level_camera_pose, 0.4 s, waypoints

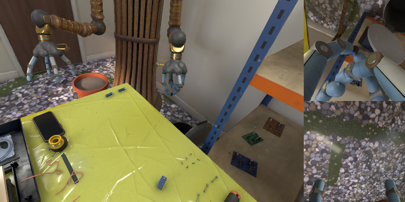R -505 531 787, 7 95 -30, -78 -14 -61, 195, tips 0 -110 179, 109 0 179, 0 109 179, -109 0 179. L 168 542 730, 2 93 -38, -22 37 90, 0, tips 0 -27 139, 16 0 180, 0 -34 124, -11 1 178. Camera 1331, 6 65 76, 100 -10 0
R374633447507595470422486439195t500500500i500500500m500500500r500500500 L542636433502593462478537590000t500500500i500500500m500500500r500500500

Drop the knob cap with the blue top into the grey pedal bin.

L553657437506593464471536589000t500493483i490500495m500500508r510499494
